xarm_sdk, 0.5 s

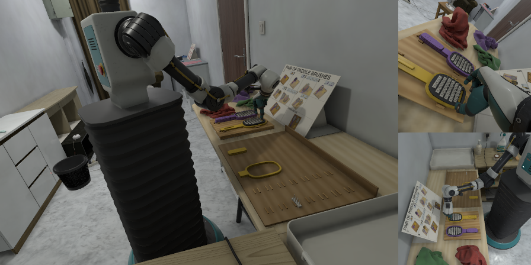R 575 -122 77, 0 -1 -100, 45 89 0, 35, tips 15 12 124, 15 81 125, 6 44 73, -10 42 62, -22 39 57. Base. Camera -270 -858 525, 48 77 -42, 80 -58 -14
arm.set_servo_cartesian([574.9, -122.0, 76.8, -179.7, 0.4, 153.3])
arm.set_gripper_position(314)
arm.move_thumb(14.9, 11.9, 124.1)
arm.move_index(14.8, 81.0, 125.2)
arm.move_middle(6.5, 43.5, 73.4)
arm.move_ring(-9.8, 41.6, 62.3)
arm.move_little(-21.7, 39.5, 56.9)
base.move(0.0, 0.0, 0.0)

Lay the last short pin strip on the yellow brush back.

arm.set_servo_cartesian([505.5, -208.4, 102.0, -179.6, 0.2, 119.4])
arm.set_gripper_position(201)
arm.move_thumb(15.4, 19.8, 124.2)
arm.move_index(15.2, 73.1, 125.3)
arm.move_middle(6.5, 43.7, 73.7)
arm.move_ring(-9.8, 41.1, 65.6)
arm.move_little(-20.7, 39.0, 58.8)
base.move(-0.1, -0.1, 0.0)
